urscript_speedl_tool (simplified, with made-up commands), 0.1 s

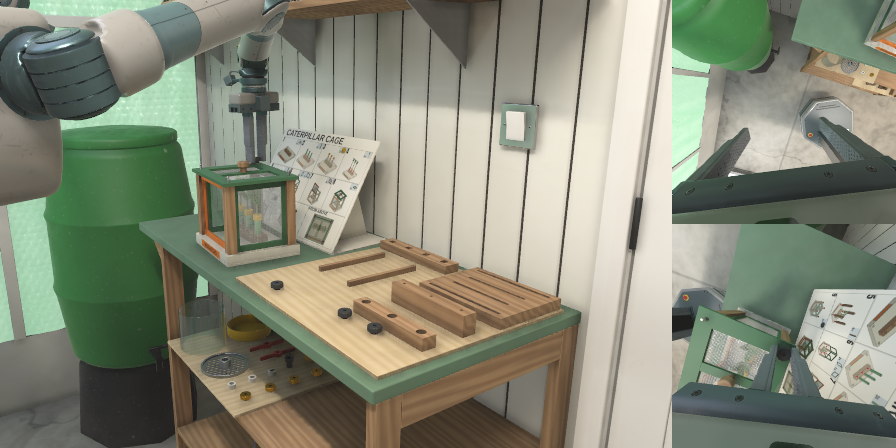R -208 243 1542, 0 100 0, 70 0 72, 25. L -772 118 1493, 0 100 0, 86 0 -52, 128. Base. Camera 456, 0 26 96, 100 0 0

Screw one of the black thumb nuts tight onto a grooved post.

right: speedl(in_tool([0.000, 0.000, 0.000, 0.00, 0.00, 0.00]), a=5)
right: rq_move(176)
left: speedl(in_tool([0.000, 0.000, 0.000, 0.00, 0.00, 0.00]), a=5)
left: rq_move(0)
set_base([0.000, 0.000, 0.00])
